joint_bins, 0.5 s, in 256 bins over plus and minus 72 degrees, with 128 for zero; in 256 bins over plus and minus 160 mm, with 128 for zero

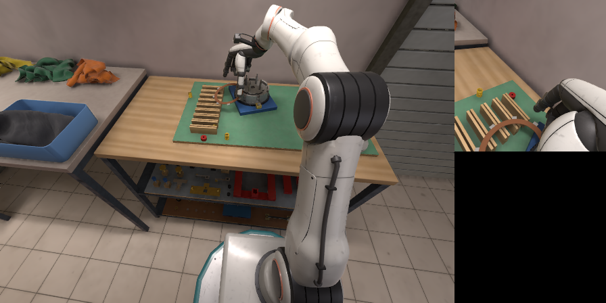R joints -7 26 72 13 62 -43, 740 210 881, -11 23 -97, 90 44 1, 99, tips 21 -15 175, 21 149 176, 9 61 106, -14 57 93, -30 55 85. Torso joints 253. Base. Head 5 52. Camera 17 164 1313, 62 6 -78, 9 -100 0

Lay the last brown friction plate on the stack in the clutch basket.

127 128 132 129 123 130 185 128 128 128 128 128 128 128 128 128 128 128 128 128 128 128 128 128 128 128 128 128
